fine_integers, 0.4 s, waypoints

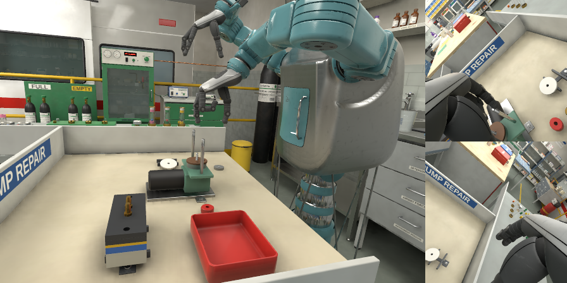R 464 -33 368, 0 0 -100, 100 0 0, 96, tips 15 -12 123, 21 106 124, 4 106 125. L 447 150 179, 0 0 -100, -99 -16 0, 42, tips 16 -8 125, 16 -85 126, 6 -44 74. Base. Camera 535 834 284, -13 -96 -24, -99 12 6
46450,-3297,36835,-22208,-22201,-5,9600,1503,-1200,12308,2121,10562,12426,404,10632,12533,44685,15033,17939,23859,-20349,-13,4154,1558,-789,12474,1564,-8534,12561,617,-4352,7361,0,0,0

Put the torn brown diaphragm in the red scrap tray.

46432,-3282,36862,-22213,-22203,6,9600,1500,-1198,12308,2123,10561,12426,403,10631,12534,48433,21952,16542,23894,-20345,-25,4562,1554,-525,12402,1566,-8830,12565,618,-4357,7353,-6,-6,-3
